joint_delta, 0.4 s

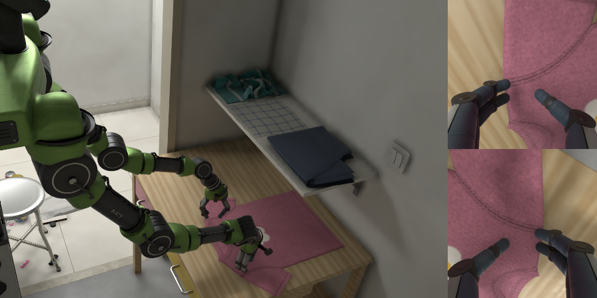R joints -3 29 47 25 -42 139, 681 -160 789, 0 0 -100, -87 -50 0, 37, tips 0 -28 145, 12 27 147, -12 27 147. L joints -8 30 46 22 -40 145, 681 112 789, 0 0 -100, 86 -50 0, 36, tips 0 27 146, 12 -26 147, -12 -26 147. Torso joints 700. Base. Camera -44 -1089 2104, 43 70 -58, 88 -46 10

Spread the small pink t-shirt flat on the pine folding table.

R501515459520521479500t500499500i500500500m500500500 L499515459512526485500t500500500i500500500m500500500 B500500500
